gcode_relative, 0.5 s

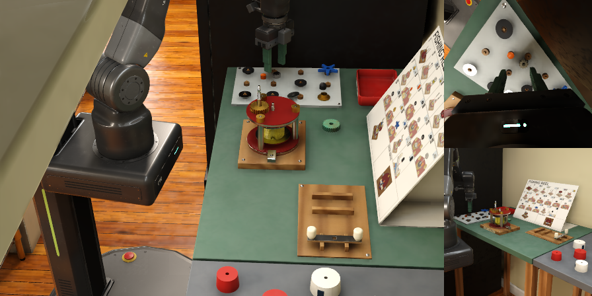R 364 381 50, 0 -1 -100, 47 88 -1, 49. Base. Camera 729 -1367 1041, -24 78 -58, 96 26 -4

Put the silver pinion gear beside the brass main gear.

G91 G1 X0.1 Y10.3 Z-8.4
